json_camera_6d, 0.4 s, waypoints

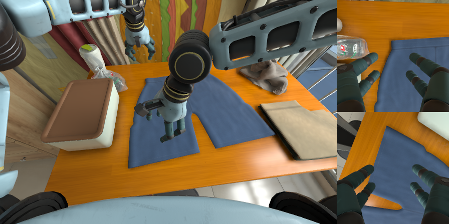R -21 40 376, -27 60 76, -54 -74 39, 64, tips 19 -40 131, 19 41 131, -19 41 131, -19 -42 131. L -116 -250 543, -6 27 96, 99 -11 10, 52, tips 19 36 131, 19 -33 131, -19 -33 131, -19 33 131. Base. Head 0 55. Camera 508, 0 -57 -82
{"right": {"position": [-0.021, 0.040, 0.376], "rotation": [-0.797, 0.304, -0.522, -0.541, -0.743, 0.394], "gripper": 0.064, "thumb": [0.019, -0.040, 0.131], "index": [0.019, 0.041, 0.131], "middle": [-0.019, 0.041, 0.131], "ring": [-0.019, -0.042, 0.131]}, "left": {"position": [-0.116, -0.250, 0.543], "rotation": [-0.134, -0.957, 0.257, 0.989, -0.112, 0.096], "gripper": 0.052, "thumb": [0.019, 0.036, 0.131], "index": [0.019, -0.033, 0.131], "middle": [-0.019, -0.033, 0.131], "ring": [-0.019, 0.033, 0.131]}, "base": [0.000, 0.000, 0.000], "head": [0.001, 0.961]}

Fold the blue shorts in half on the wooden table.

{"right": {"position": [-0.086, 0.096, 0.404], "rotation": [-0.875, 0.071, -0.480, -0.333, -0.807, 0.488], "gripper": 0.053, "thumb": [0.019, -0.034, 0.131], "index": [0.019, 0.034, 0.131], "middle": [-0.019, 0.034, 0.131], "ring": [-0.019, -0.035, 0.131]}, "left": {"position": [-0.118, -0.238, 0.613], "rotation": [-0.152, -0.976, 0.155, 0.985, -0.137, 0.104], "gripper": 0.054, "thumb": [0.019, 0.035, 0.131], "index": [0.019, -0.035, 0.131], "middle": [-0.019, -0.035, 0.131], "ring": [-0.019, 0.035, 0.131]}, "base": [0.000, 0.000, 0.000], "head": [-0.002, 0.960]}
